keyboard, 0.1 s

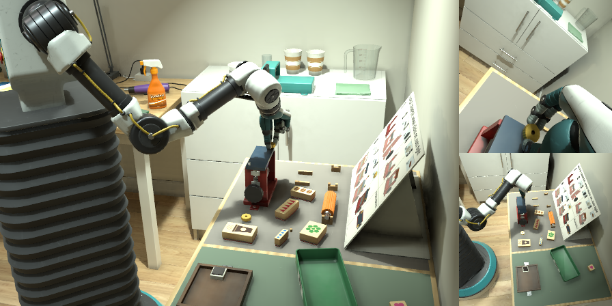R 94 594 1350, 1 100 -2, 33 1 94, 19, tips 16 30 124, 23 64 124, 6 64 125, -10 41 57, -21 41 51. Base. Camera 728, -2 42 91, 100 4 0

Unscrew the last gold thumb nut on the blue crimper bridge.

> q11 x15
